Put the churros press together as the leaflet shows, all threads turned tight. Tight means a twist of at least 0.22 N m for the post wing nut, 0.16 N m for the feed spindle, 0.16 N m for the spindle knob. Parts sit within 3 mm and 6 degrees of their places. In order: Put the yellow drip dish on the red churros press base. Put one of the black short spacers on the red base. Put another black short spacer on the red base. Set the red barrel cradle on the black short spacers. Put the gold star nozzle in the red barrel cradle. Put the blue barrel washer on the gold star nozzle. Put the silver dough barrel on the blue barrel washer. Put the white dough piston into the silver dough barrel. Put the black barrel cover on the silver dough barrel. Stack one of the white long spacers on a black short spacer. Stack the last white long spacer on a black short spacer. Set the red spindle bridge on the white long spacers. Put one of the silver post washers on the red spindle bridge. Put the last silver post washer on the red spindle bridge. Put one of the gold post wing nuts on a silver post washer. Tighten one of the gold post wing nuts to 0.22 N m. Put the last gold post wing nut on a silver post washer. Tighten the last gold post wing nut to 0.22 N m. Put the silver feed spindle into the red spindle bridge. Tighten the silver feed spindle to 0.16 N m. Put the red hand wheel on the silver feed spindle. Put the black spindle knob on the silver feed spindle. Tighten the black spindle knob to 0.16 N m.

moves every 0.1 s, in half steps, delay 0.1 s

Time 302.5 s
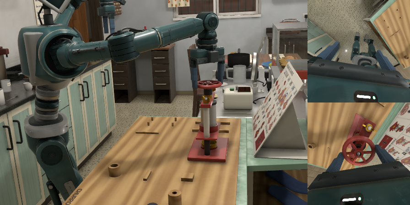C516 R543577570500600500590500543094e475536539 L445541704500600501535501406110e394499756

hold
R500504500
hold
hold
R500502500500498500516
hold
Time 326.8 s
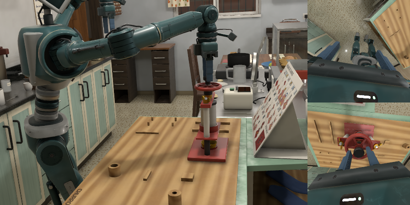C516 R543571569501600500517500401043e475534540 L445541704500600501535501406110e394499756

hold
R500500500500500500476
hold
hold
hold
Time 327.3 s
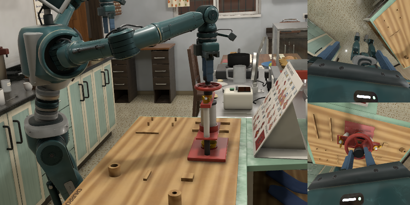C516 R543571569500600500518500402030e475534540 L445541704500600501535501406110e394499756

R500500500500508500500
R500500500500546500500
R500500500500586500500
R500500500500604500500
R500500500500606500500
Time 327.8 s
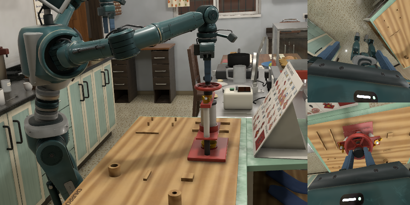C516 R543571569500600500466500406030e476534540 L445541704500600501535501406110e394499756

R500500500500608500500e496496498
R500500500501608498500
R500500500499608497500
R500500500498610499500
R500500500500608500500
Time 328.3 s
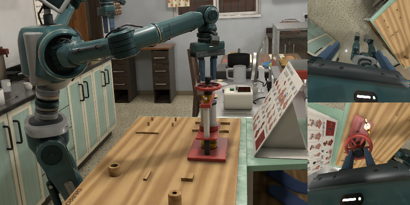C516 R543572569500600500402500480030e475534540 L445541704500600501535501406110e394499756

R502500501498608499500e497492501
R502500501498608499500
R502500501499608497500
R502500501499608497500
R502500501498606499500
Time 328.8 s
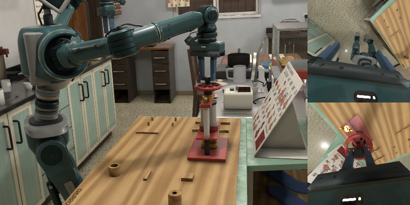C516 R542572569500600500432500573030e475533540 L445541704500600501535501406110e394499756

R502500501498606499500
R502500501498608499500
R503500499498610499500e497490501
R503500499498606499500
R503500499498608499500
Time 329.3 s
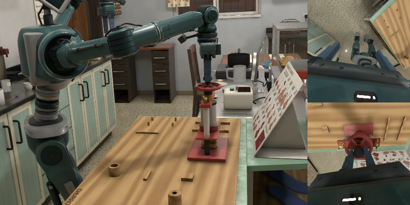C516 R542572569500600501526499597030e475532540 L445541704500600501535501406110e394499756

R503500499498608499500
R503500499498608499500
R503500499498608499500
R503500499498608499500
R501500498498608499500
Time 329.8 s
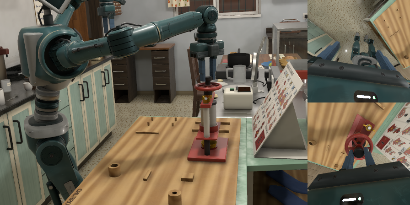C516 R543572570500600501596499529030e475532540 L445541704500600501535501406110e394499756

R501500498498608499500e500494500
R501500498500610500500
R501500498500608500500
R501500498499600502500
R501500498499564502500
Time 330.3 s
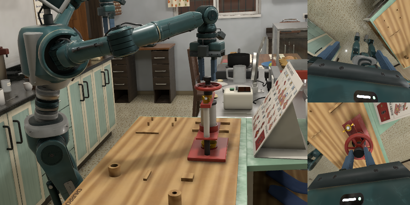C516 R543572569500600500576500435030e475532540 L445541704500600501535501406110e394499756

hold
hold
R501500498500500500500
hold
R501500498500500500513
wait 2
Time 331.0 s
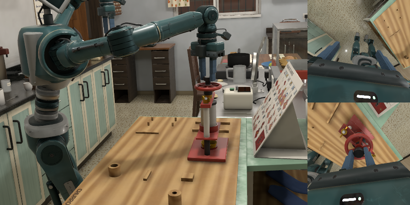C516 R543572569500600500569500427037e475532540 L445541704500600501535501406110e394499756

hold
R499498502500492500500
R499500502500454500500
R500500500499414502500e497496501
R500500500499396502500
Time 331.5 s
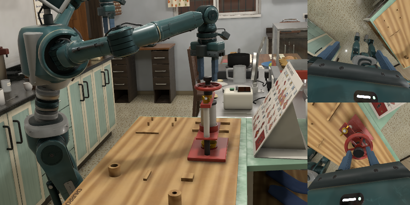C516 R543572569500600500584500445043e475532540 L445541704500600501535501406110e394499756

R500498500500390500500
R500500500500390500500
R500502500500392500500
R500500500500392500500
R500500500500394500500e498496499
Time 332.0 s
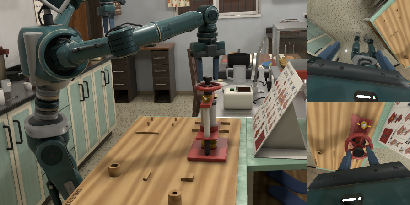C516 R543572569500600500590500543043e475533540 L445541704500600501535501406110e394499756

R500500500500392500500
R500500500500392500500
R500500500500392500500
R500500500500392500500
R500500500500392500500
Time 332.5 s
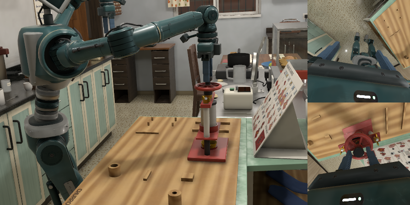C516 R543572569500600500511500599043e475533540 L445541704500600501535501406110e394499756

R500500500500392500500
R500500500500392500500e498498499
R500500500500392500500
R500500500500392500500
R500500500499392502500
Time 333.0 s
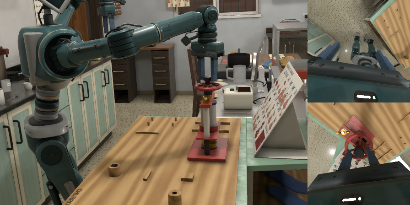C516 R543572569501600500421500562043e475533540 L445541704500600501535501406110e394499756

R500500500499392502500
R500500500500392500500e500496500
R500500500500394500500
R500500500500392500500
R500500500500390500500
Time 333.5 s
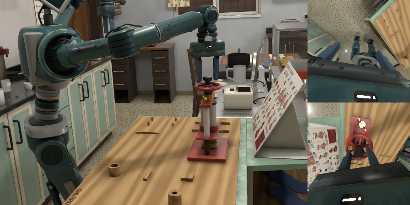C516 R543572569500600500406500465043e475533540 L445541704500600501535501406110e394499756

R500500500499392502500
R500500500499392502500
R500500500500392500500
R500500500500392500500e498496499
R500500500500402500500
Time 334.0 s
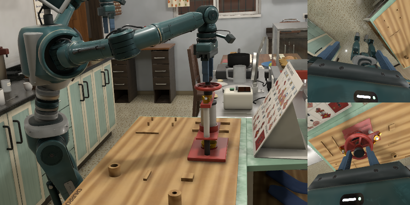C516 R543572569500600500481500402043e475534540 L445541704500600501535501406110e394499756

R500500500500438500500
hold
R500500500500496500500
R500500500500500500476
hold
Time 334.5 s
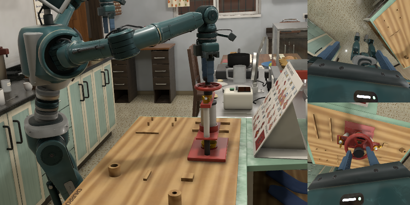C516 R543572569501600500519500402043e475534540 L445541704500600501535501406110e394499756

hold
hold
hold
hold
R500500500500508500500
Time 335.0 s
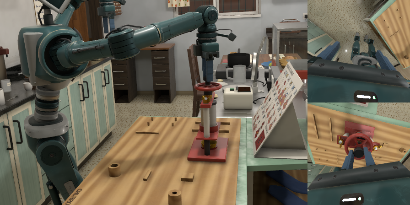C516 R543572569501600500519500402030e475534540 L445541704500600501535501406110e394499756

R500500500500546500500
R500500500500586500500
R500500500500604500500
R500500500500606500500
R500500500500606500500e496496498
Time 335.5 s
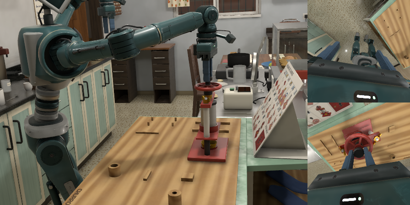C516 R543572569500600500448500414030e476534540 L445541704500600501535501406110e394499756

R500500500500610500500
R500500500500610500500
R500500500500608500500
R500500500501608498500e500492500
R500500500501610498500
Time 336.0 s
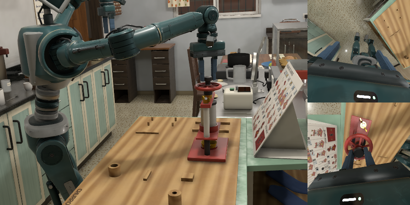C516 R543572569500600500400500499030e475533540 L445541704500600501535501406110e394499756

R502500501500610500500
R502500501500608500500
R502500501499606497500
R502500501498608499500
R502500501498608499500
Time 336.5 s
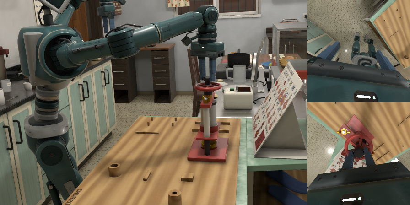C516 R542572569500600500447499585030e475533540 L445541704500600501535501406110e394499756

R502500501499608497500e498494499
R503500499498608499500
R503500499498608499500
R503500499498608499500
R503500499498608499500
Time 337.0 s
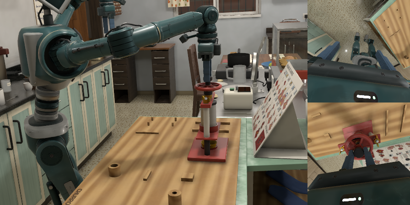C516 R542572569500600501545499589030e475533540 L445541704500600501535501406110e394499756

R503500499498608499500
R503500499498608499500e496494498
R501500498498608499500
R501500498498608499500
R501500498498610499500
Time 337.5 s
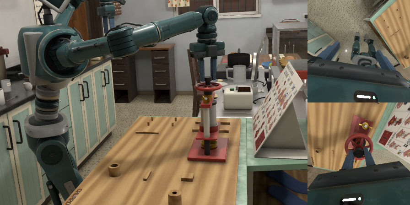C516 R543572570500600501600500509030e475532540 L445541704500600501535501406110e394499756

R501500498498608499500
R501500498500608500500e501492503
R501500498500602500500
R501500498497562501500
R501500498499522502500
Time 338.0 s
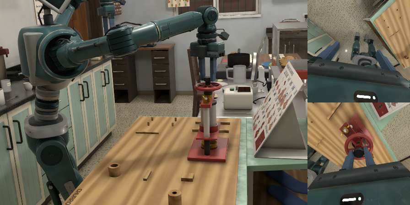C516 R543572569500600500571500429030e475531540 L445541704500600501535501406110e394499756

hold
hold
R501500498500500500513
hold
hold
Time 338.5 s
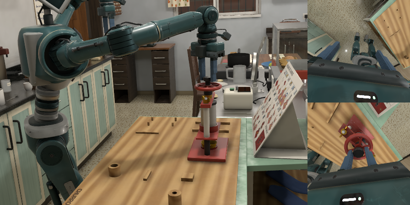C516 R543572569500600500569500428040e475531540 L445541704500600501535501406110e394499756

R499500502
R499500502500476500500
R500500500500436500500
R500500500499408502500
R500500500499398502500
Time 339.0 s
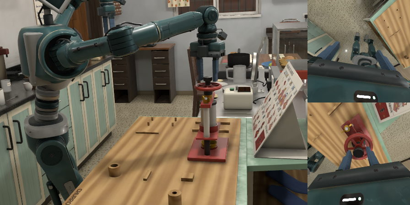C516 R543572569500600500592500461043e475532540 L445541704500600501535501406110e394499756

R500500500500398500500
R500500500500398500500
R500500500500398500500e498496499
R500500500500398500500
R500500500500398500500
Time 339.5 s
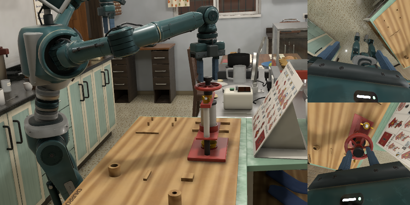C516 R543572569500600500585500553043e475532540 L445541704500600501535501406110e394499756

R500500500500398500500
R500500500500400500500
R500500500500398500500
R500500500500398500500
R500500500500400500500e498496499
